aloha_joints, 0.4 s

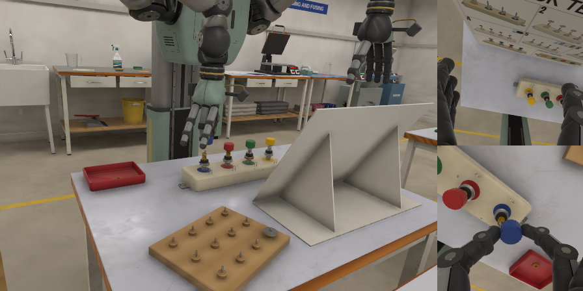R joints 113 48 -126 130 -66 0 -136, 404 -236 139, 0 0 -100, 54 -84 0, 22, tips 0 -20 145, 23 104 128, 0 20 147, -23 104 128. L joints 124 8 -126 73 -70 40 -119, 620 94 312, 0 0 -100, 0 -100 0, 126, tips 0 76 145, 23 -74 147, 0 -74 147, -23 -74 147. Torso joints 787. Base. Camera 982 -713 357, -71 63 -30, 65 76 7
[2.156, 0.144, -2.207, 1.280, -1.228, 0.703, -2.073, 1.00, 0.000, 0.076, 0.145, 0.023, -0.074, 0.147, 0.000, -0.074, 0.147, -0.023, -0.074, 0.147, 1.974, 0.840, -2.197, 2.262, -1.158, 0.003, -2.371, 0.17, 0.000, -0.020, 0.145, 0.023, 0.104, 0.128, 0.000, 0.020, 0.147, -0.023, 0.104, 0.128, 0.787, 0.000, 0.000, 0.000]

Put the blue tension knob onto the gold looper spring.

[2.155, 0.144, -2.207, 1.279, -1.228, 0.703, -2.073, 1.00, 0.000, 0.076, 0.145, 0.023, -0.074, 0.147, 0.000, -0.074, 0.147, -0.023, -0.074, 0.147, 1.935, 0.825, -2.209, 2.306, -1.133, -0.057, -2.526, 0.06, 0.000, -0.012, 0.142, 0.023, 0.104, 0.129, 0.000, 0.006, 0.143, -0.023, 0.104, 0.129, 0.787, 0.000, 0.000, 0.000]
